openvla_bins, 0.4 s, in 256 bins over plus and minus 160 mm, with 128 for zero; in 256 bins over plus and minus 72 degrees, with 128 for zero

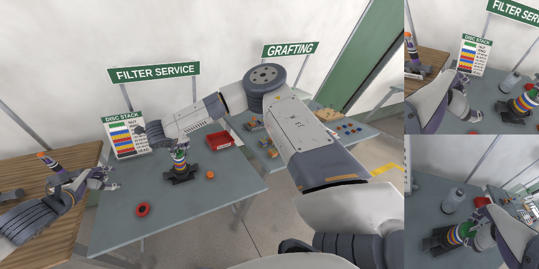R -111 80 619, 0 76 65, 35 -61 71, 34, tips 16 22 124, 24 71 125, 5 71 125, -9 40 61, -21 39 55. L -333 162 514, 59 17 79, 63 51 -59, 50, tips 15 -2 124, 15 -92 125, 6 -43 74, -10 -40 66, -22 -39 59. Base. Camera 649, 0 -76 -65

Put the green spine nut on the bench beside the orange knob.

127 128 128 128 68 76 50 127 121 132 128 132 129 128 132 130 127 129 126 128 129 126 128 128 128 128 128 128 133 128 128 128 128 128 128 128 128 128 128 128 128 128 128 128 128 128 128
